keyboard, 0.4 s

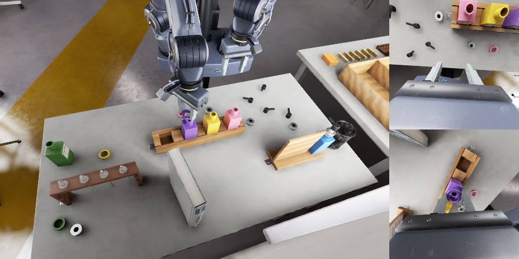R 5 522 416, 0 100 0, -75 0 66, 36. L 166 503 609, 0 100 0, -96 0 -28, 59. Base. Camera 693, 4 83 56, 100 -5 0

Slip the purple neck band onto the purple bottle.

R> d6 f27 w8 x10
